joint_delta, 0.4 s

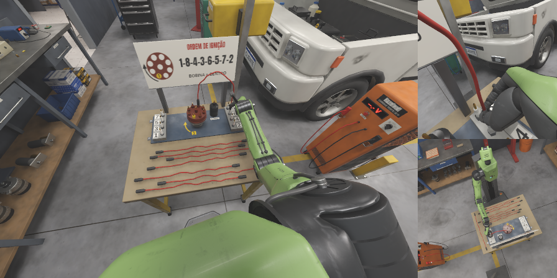R joints 25 20 76 -51 82, 685 -352 120, 62 30 -72, 40 -92 -4, 0, tips 15 37 123, 16 58 125, 6 44 67, -10 40 59. Torso joints 775. Base. Head -18 56. Camera 114 -21 699, 53 -17 -83, -31 -95 0

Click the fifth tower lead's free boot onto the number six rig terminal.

R493488463532492500t506541476i509457472m500501496r500501498 T499 B500500500
